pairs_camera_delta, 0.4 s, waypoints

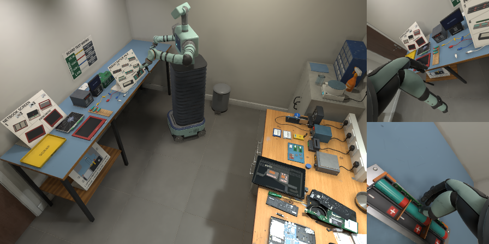R -380 -879 2889, 18 71 68, -91 -15 39, 9, tips 13 28 104, 20 49 105, 5 50 105. L -341 -420 1974, 2 72 70, 96 -22 20, 81, tips 13 10 103, 18 -89 104, 3 -89 105. Base. Camera 1413, -2 -72 -70

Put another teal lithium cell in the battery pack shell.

R: position x=-3 y=-13 z=-42 rotation rx=+0.0 ry=-0.6 rz=+0.7 grip=+14 thumb thumb_x=+1 thumb_y=-7 thumb_z=+1 index index_x=+0 index_y=+7 index_z=+0 middle middle_x=+0 middle_y=+6 middle_z=+0 | L: position x=+0 y=+0 z=+0 rotation rx=+0.0 ry=-0.1 rz=+0.1 | base forward=+0 left=+0 turn_left=+0.0
